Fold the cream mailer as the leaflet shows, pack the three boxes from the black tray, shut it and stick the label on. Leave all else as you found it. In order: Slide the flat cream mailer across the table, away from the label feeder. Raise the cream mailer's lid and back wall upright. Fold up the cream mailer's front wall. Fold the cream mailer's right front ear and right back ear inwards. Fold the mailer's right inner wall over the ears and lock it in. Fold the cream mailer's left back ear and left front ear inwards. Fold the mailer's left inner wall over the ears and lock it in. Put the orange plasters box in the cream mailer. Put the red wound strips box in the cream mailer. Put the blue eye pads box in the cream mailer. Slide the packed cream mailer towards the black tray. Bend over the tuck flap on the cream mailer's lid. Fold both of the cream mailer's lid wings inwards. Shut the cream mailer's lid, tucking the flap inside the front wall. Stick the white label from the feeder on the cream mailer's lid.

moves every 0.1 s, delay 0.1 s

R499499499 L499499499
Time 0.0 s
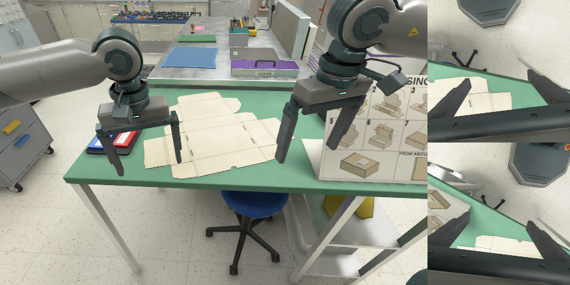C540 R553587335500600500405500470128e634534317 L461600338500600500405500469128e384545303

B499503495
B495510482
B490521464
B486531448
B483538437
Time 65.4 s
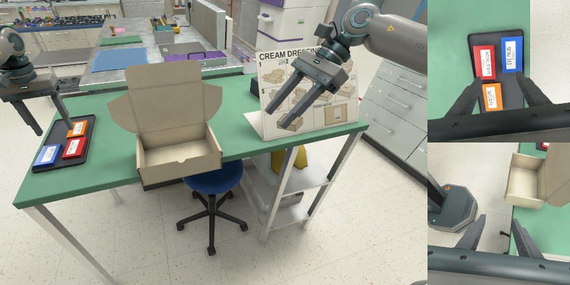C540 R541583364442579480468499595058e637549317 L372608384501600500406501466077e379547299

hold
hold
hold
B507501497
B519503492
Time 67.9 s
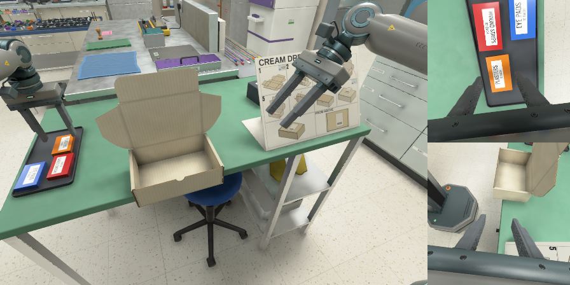C540 R541583364442579480467500595058e638549317 L371617385500600500406500466072e378550299

hold
L500505498
L500501498500500500493
hold
L499500498500500500486
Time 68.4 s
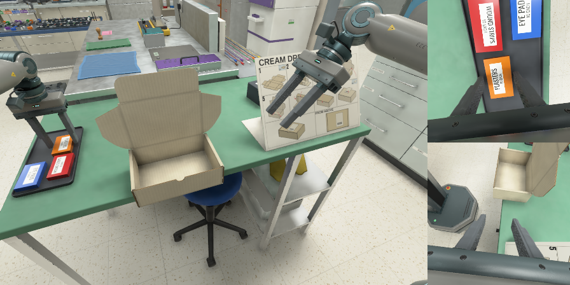C540 R541583364442579480467500595058e638549317 L371623384500600500406500466065e378554299

hold
hold
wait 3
L500499497
hold
hold
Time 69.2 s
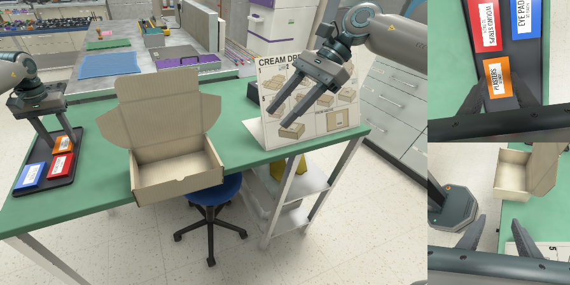C540 R541583364442579480467500595058e638549317 L371623384500600500406500466054e378554299

hold
hold
L501482497
L503466494
L511457483
L519461469
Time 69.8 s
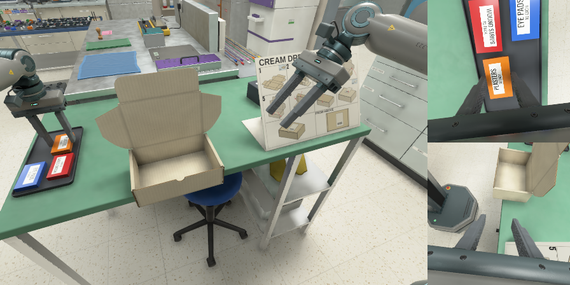C540 R541583364442579480467500595058e638549316 L371619384500600500406500466054e377552298

L529469454
L535477443500501499500
L541480435
L545482430499501499500
L548482427499501499500e471488462
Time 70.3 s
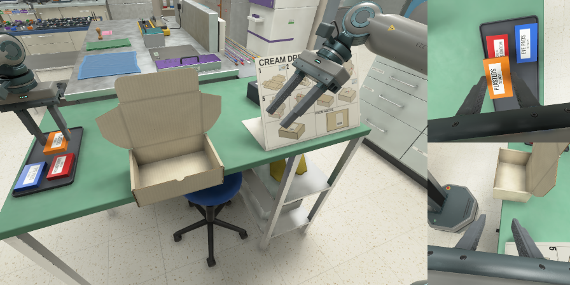C540 R541583364442579480467500595058e638549317 L382607369499600501406500466054e363545285

L549483426e476488466
L553484431499501499500e484488475
L559486439e493489487
L567490452e505490504
L576493466e517489520
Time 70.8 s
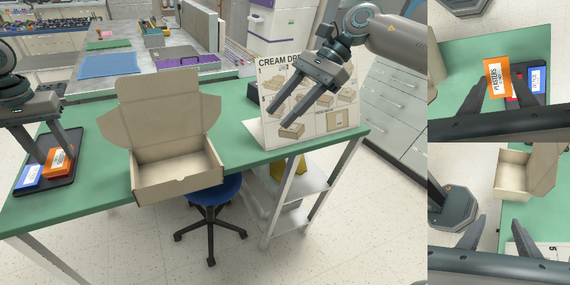C540 R541583364442579480467500595058e638549317 L401601343499600501406500467054e354541272

L582497482
R500499499 L585499495
L586501507
L585503515e557495556
L584505521e562497555
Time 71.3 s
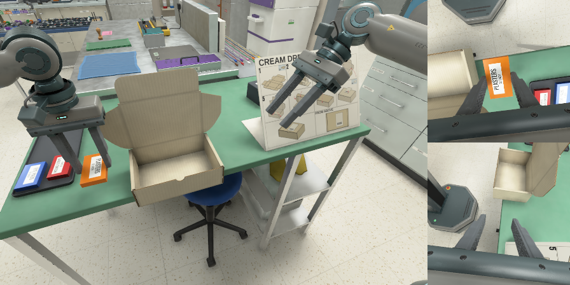C540 R541583364442579480467500595058e638549317 L430600336500600500405500467054e364537284

L584505524e568497553
L584506525e570500549
L584505526e573501545
L568504521
L544503513
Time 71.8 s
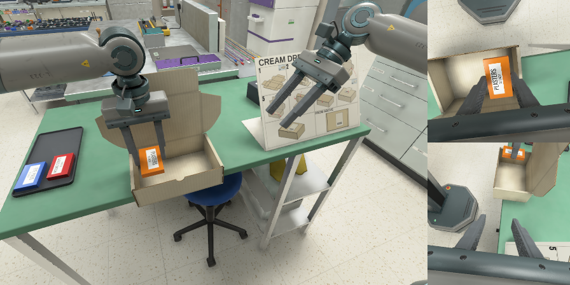C540 R541583364442579480467500595058e637549317 L462602345500600499405500467054e389535303

hold
hold
hold
hold
hold
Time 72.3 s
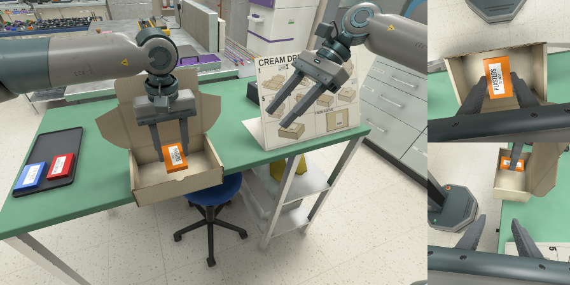C540 R541583364442579480467500595058e637548317 L473603349500600500405500467054e398536308

hold
hold
L499498499
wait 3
L500501500
L499514503
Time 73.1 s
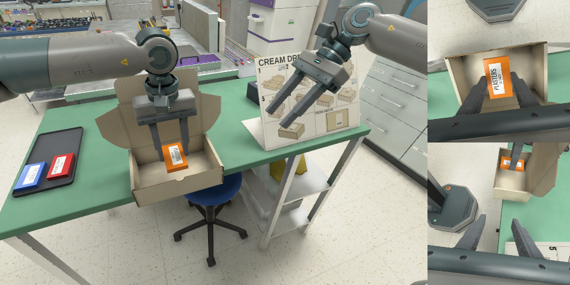C540 R541583364442579480467500595058e637549317 L473603349500600500405500468054e398536308

L498530506
L498543506500499500500
L498548504
L499544502
L499536500
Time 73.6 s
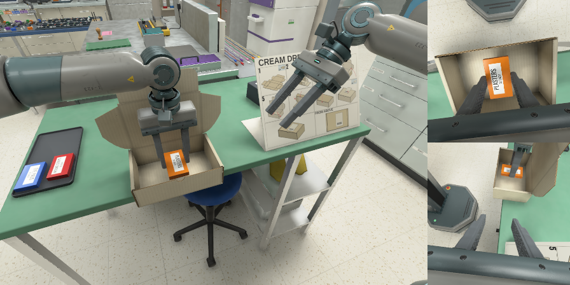C540 R541583364442579480467500595058e637549317 L473613351500600500406500467054e399542310

L499523499
hold
hold
hold
hold
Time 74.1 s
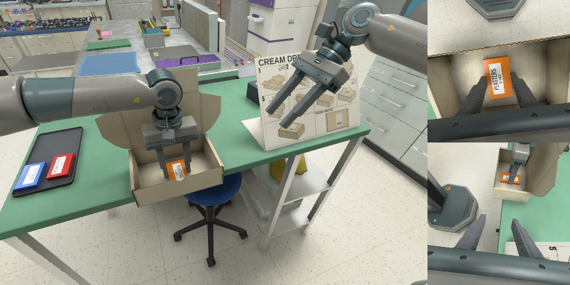C540 R541583364442579480467500595058e637548317 L473623351500600500406500467054e398548310

hold
L500500499500500500508
hold
hold
hold
L499488498
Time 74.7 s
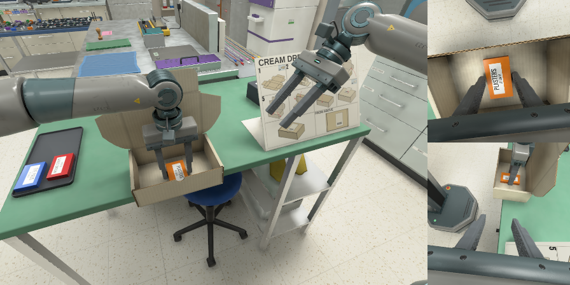C540 R541583364442579480467500595058e637549317 L473623351500600500406500467062e399548311

L499470498
L497450496500499500500
L494435493500497500500e497462492
L481437485500491500511e485461485
L462451474500482500500e466467475
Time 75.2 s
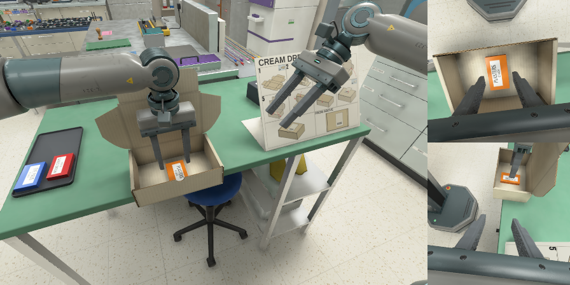C540 R541583364442579480467500595058e637548317 L472609350500600500406500465062e398542309

L444469464500473500509
L430483458500466500500
L424490458500463500508
L422495463499461500500e436496448
L422497470499460500509e442497447
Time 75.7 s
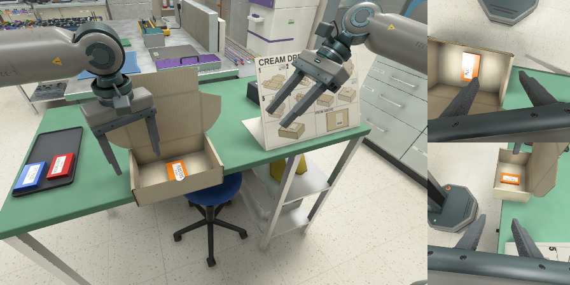C540 R541583364442579480467500595058e637548317 L450598338500600501425501434090e379532296

L423498478499460500500
L423500487499461500507
L424503497499462500500
L425507511500463501504
L427511527500465501500
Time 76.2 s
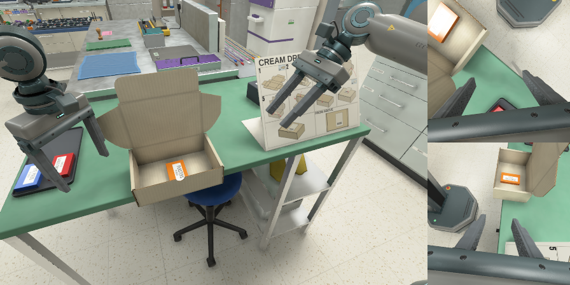C540 R541583364442579480467500595058e638549317 L421598332501600500468500405110e359532277

L429515540500467501504e493512495
L431518550500469501500e500513505
L431521555500469501504e506513513
L432521557501470501500
L442518549501475501500
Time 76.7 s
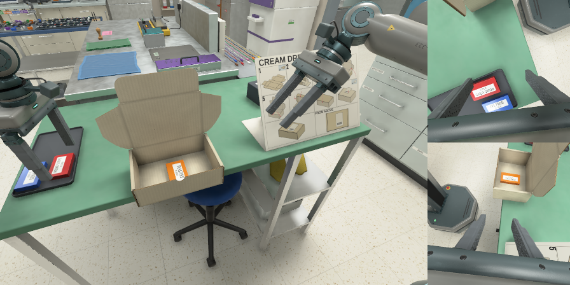C540 R541583364442579480467500595058e638549317 L395605349501600499511499401118e355537273

L461512532501483501500
hold
hold
hold
hold
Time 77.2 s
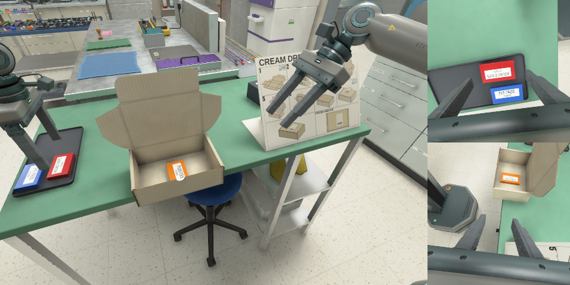C540 R541583364442579480467500595058e638549317 L383609359500600499530499405118e358541277

L500499500
L500508500500501500497
L500524499500500500497
L500537499
L500541499
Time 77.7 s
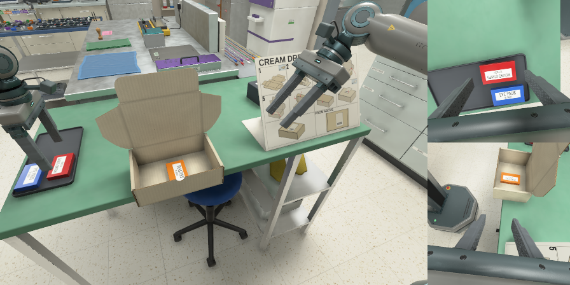C540 R541583364442579480467500595058e638549317 L383612359500600500529500404115e358542278

L500533499
L500520499
L500509498501500500497
hold
L499500498501500500494
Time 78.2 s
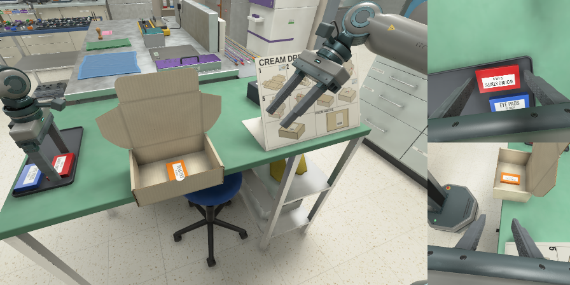C540 R541583364442579480467500595058e638549317 L383622359500600500530500404112e357548278

hold
hold
hold
L500499499500500500485
hold
